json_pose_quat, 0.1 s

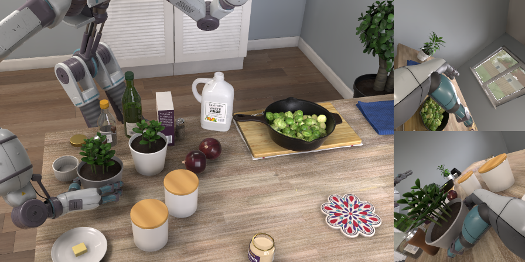R 426 -540 62, -33 87 -35, 93 36 0, 118, tips 19 -13 151, 29 129 154, 5 123 155. L 652 305 509, 40 -90 -16, -91 -42 6, 119, tips 21 13 152, 30 -130 154, 6 -130 154. Camera 1230 -1249 1067, -42 68 -61, 84 54 2
{"right": {"position": [0.426, -0.540, 0.062], "rotation": [0.468, -0.465, -0.679, -0.323], "gripper": 0.118, "thumb": [0.019, -0.013, 0.151], "index": [0.029, 0.129, 0.154], "middle": [0.005, 0.123, 0.155]}, "left": {"position": [0.652, 0.305, 0.509], "rotation": [0.371, 0.651, -0.393, 0.533], "gripper": 0.119, "thumb": [0.021, 0.013, 0.152], "index": [0.030, -0.130, 0.154], "middle": [0.006, -0.130, 0.154]}}

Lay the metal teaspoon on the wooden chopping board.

{"right": {"position": [0.428, -0.547, 0.064], "rotation": [0.487, -0.423, -0.706, -0.294], "gripper": 0.104, "thumb": [0.024, 0.010, 0.155], "index": [0.029, 0.111, 0.158], "middle": [0.006, 0.114, 0.156]}, "left": {"position": [0.651, 0.305, 0.509]}}
